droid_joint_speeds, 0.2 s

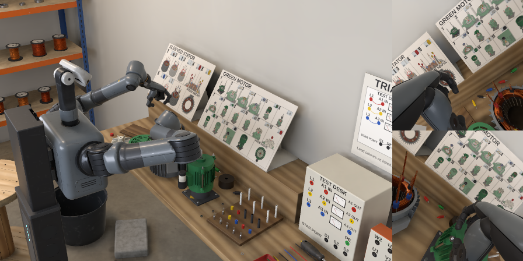R joints 95 66 -94 134 55 -70 95, 516 -55 198, 0 -1 -100, 100 4 0, 7, tips 17 30 108, 25 62 109, 6 44 75, -13 40 67. L joints 34 62 -12 128 53 -100 52, 546 260 289, -1 0 -100, -99 -11 1, 28, tips 17 -16 108, 27 -78 109, 6 -44 75, -13 -40 66. Torso joints 610. Base. Camera -402 -1595 1292, 46 74 -48, 85 -53 0

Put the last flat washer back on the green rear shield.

[0.02, 0.01, 0.03, 0.00, 0.06, -0.02, -0.02, 0.93, 0.000, 0.000, 0.000, 0.000, 0.000, 0.000, 0.000, 0.000, 0.000, 0.000, 0.000, 0.000, 0.00, 0.00, 0.00, 0.00, 0.00, 0.00, 0.00, 0.70, 0.000, 0.000, 0.000, 0.000, 0.000, 0.000, 0.000, 0.000, 0.000, 0.000, 0.000, 0.000, 0.000, 0.000, 0.000, 0.00]
